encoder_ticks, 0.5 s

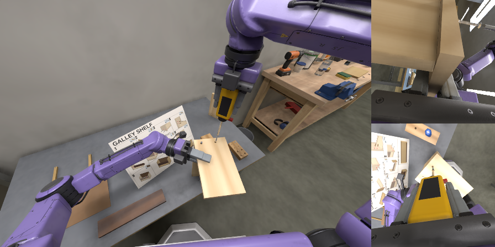R joints 152 37 60 101 -3 -117 -52, 413 -146 516, 1 -1 -100, -58 -81 0, 46. L joints 49 32 112 105 -22 -60 -156, 346 -101 316, -44 -90 -1, -1 0 100, 19. Torso joints 827. Base. Camera 128 -6 761, 67 -5 -74, -8 -100 0
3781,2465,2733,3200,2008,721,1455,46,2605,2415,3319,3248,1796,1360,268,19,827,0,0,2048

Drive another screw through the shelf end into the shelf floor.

3743,2487,2745,3241,1949,763,1457,36,2604,2416,3319,3247,1799,1359,269,0,826,0,0,2048
